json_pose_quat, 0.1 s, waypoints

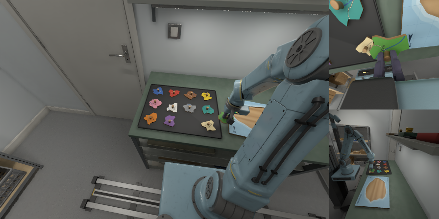R 424 -80 93, 1 0 -100, -7 -100 0, 13. Base. Camera 14 194 637, 61 8 -79, 13 -99 0
{"arm": {"position": [0.424, -0.080, 0.093], "rotation": [0.001, -0.999, 0.034, -0.003], "gripper": 0.013}, "base": [0.000, 0.000, 0.000]}

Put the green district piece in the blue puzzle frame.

{"arm": {"position": [0.429, -0.109, 0.093], "rotation": [0.000, -0.997, 0.078, -0.003], "gripper": 0.000}}
